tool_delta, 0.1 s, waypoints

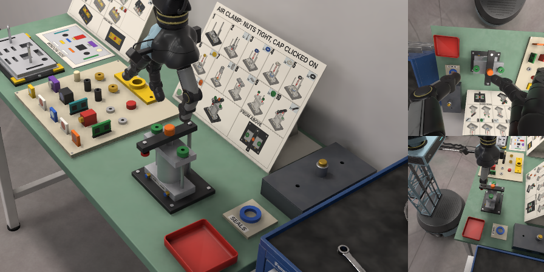R -40 696 1054, 0 100 -1, -60 0 80, 66, tips 0 -46 176, 30 124 158, 0 43 178, -30 124 158. Base. Camera 981, 2 60 80, 100 -4 0

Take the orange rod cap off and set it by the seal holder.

R483526507499500501501t500500500i500501499m500500500r500501499 B500500500
